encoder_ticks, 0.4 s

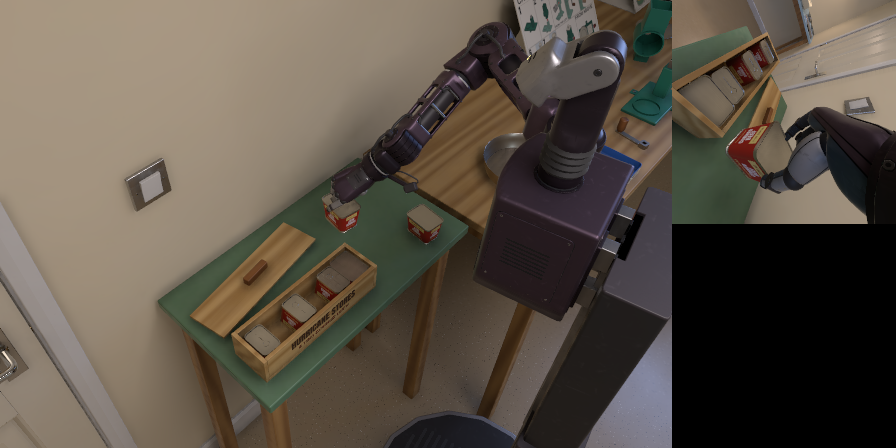R joints 93 48 -127 120 20 -32 35, 476 -103 1062, 45 -15 -88, 33 94 0, 36, tips 13 5 105, 12 69 105, 5 38 53, -8 35 48, -18 34 44. Torso joints 858. Base. Camera -37 709 2039, 37 -57 -74, -84 -55 0
3109,2595,607,3411,2278,1683,2442,36,13,5,105,12,69,105,5,38,53,-8,35,48,-18,34,44,858,0,0,2048

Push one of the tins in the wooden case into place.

3080,2398,669,3396,2305,1569,2503,21,14,28,102,14,47,101,5,38,53,-8,35,47,-18,34,44,856,0,0,2048
